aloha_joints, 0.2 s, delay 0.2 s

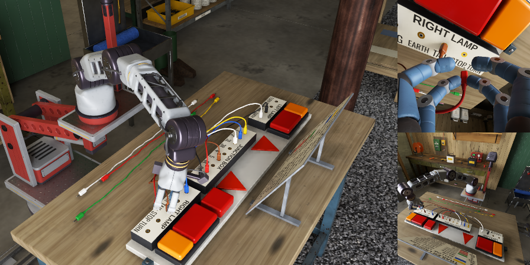R joints 25 57 41 -11 91 36, 930 -351 978, -21 -11 -97, 50 -87 -1, 20, tips 18 -18 131, 18 18 131, -18 11 144, -18 -11 144. Torso joints 353. Base. Camera 1449 -960 1807, -45 67 -60, 83 56 1
[0.441, 0.992, 0.710, -0.195, 1.588, 0.620, 0.15, 0.018, -0.018, 0.131, 0.018, 0.018, 0.131, -0.018, 0.011, 0.144, -0.018, -0.011, 0.144, 0.353, 0.000, 0.000, 0.000]

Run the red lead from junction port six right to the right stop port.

[0.437, 1.028, 0.683, -0.205, 1.604, 0.618, 0.15, 0.018, -0.018, 0.131, 0.018, 0.018, 0.131, -0.018, -0.007, 0.135, -0.018, 0.007, 0.135, 0.353, 0.000, 0.000, 0.000]
